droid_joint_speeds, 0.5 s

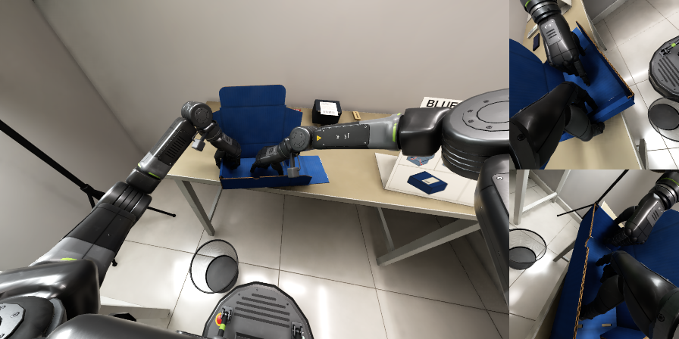R joints 108 11 -127 80 -44 24 130, 533 50 814, 15 0 -99, 7 100 1, 70, tips 15 -12 123, 16 103 124, 6 44 75, -10 40 66, -22 40 59. L joints 57 31 -34 86 69 -97 -42, 522 195 835, -5 21 -98, -22 95 22, 17, tips 15 -21 124, 17 -62 123, 6 -44 71, -10 -40 63, -21 -39 57. Torso joints 226. Base. Head 10 43. Camera 125 15 1310, 64 13 -76, 17 -98 -2

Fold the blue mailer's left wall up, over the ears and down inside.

[0.00, 0.00, 0.00, 0.00, 0.00, 0.00, 0.00, 0.42, 0.001, -0.005, -0.002, 0.000, 0.000, 0.000, 0.000, 0.000, 0.000, 0.000, 0.000, 0.000, 0.000, 0.000, 0.000, 0.07, -0.06, -0.15, -0.05, -0.15, -0.08, 0.05, 0.85, 0.000, -0.002, 0.000, -0.001, 0.002, -0.001, 0.000, 0.000, 0.000, 0.000, 0.000, 0.000, 0.000, 0.000, 0.000, 0.000, 0.000, 0.000, 0.000, 0.00, 0.00]
